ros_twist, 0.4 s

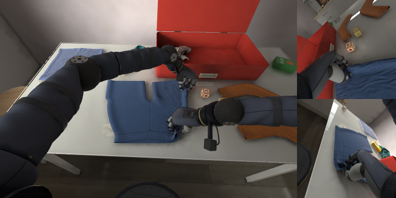R 376 -81 15, 0 1 -100, 35 94 1, 6, tips 16 41 122, 21 61 124, 4 63 124, -12 60 122, -28 62 109. L 609 -123 15, 1 0 -100, -30 95 -1, 16, tips 15 -32 124, 21 -62 126, 4 -63 126, -12 -64 122, -28 -65 109. Base. Head 6 52. Camera 123 8 530, 61 6 -79, 10 -99 0

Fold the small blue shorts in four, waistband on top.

right_twist: {linear: {x: 0.000, y: 0.000, z: 0.000}, angular: {x: 0.00, y: 0.00, z: 0.00}}
right_gripper: {position: 0.000}
right_thumb: {thumb_x: 0.002, thumb_y: 0.028, thumb_z: -0.014}
right_index: {index_x: -0.002, index_y: -0.015, index_z: -0.007}
right_middle: {middle_x: 0.001, middle_y: -0.011, middle_z: -0.004}
right_ring: {ring_x: 0.000, ring_y: -0.006, ring_z: 0.000}
right_little: {little_x: 0.000, little_y: 0.000, little_z: 0.000}
left_twist: {linear: {x: 0.001, y: 0.000, z: 0.006}, angular: {x: 0.00, y: 0.00, z: 0.00}}
left_gripper: {position: 0.000}
left_thumb: {thumb_x: 0.006, thumb_y: -0.051, thumb_z: -0.016}
left_index: {index_x: 0.000, index_y: 0.027, index_z: -0.009}
left_middle: {middle_x: 0.000, middle_y: 0.007, middle_z: -0.006}
left_ring: {ring_x: 0.000, ring_y: 0.013, ring_z: 0.000}
left_little: {little_x: 0.000, little_y: 0.013, little_z: 0.000}
cmd_vel: {linear: {x: 0.000, y: 0.000}, angular: {z: 0.000}}
head: {pan: 0.00, tilt: 0.00}
